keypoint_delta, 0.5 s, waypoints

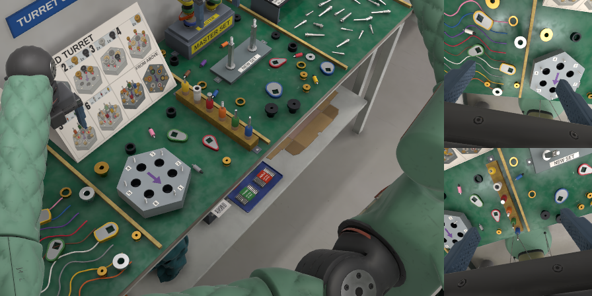R 5 856 1028, 0 100 0, 74 0 67, 110. L -344 915 678, 0 100 0, 74 0 67, 110. Base. Camera 1198, 1 82 58, 100 -2 0

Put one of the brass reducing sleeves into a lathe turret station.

R544555488533499533463501465 L515563531467501467529500531 B500500499
